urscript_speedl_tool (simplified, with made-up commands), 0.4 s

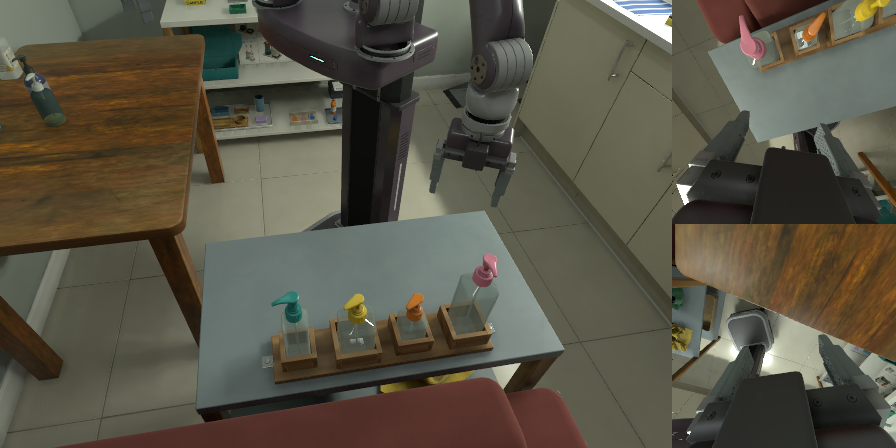R -508 419 1161, 0 100 0, -68 0 73, 94. L 224 494 559, 0 100 -1, -94 0 34, 94. Camera 789, 0 72 69, 100 0 0

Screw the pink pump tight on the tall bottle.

halt
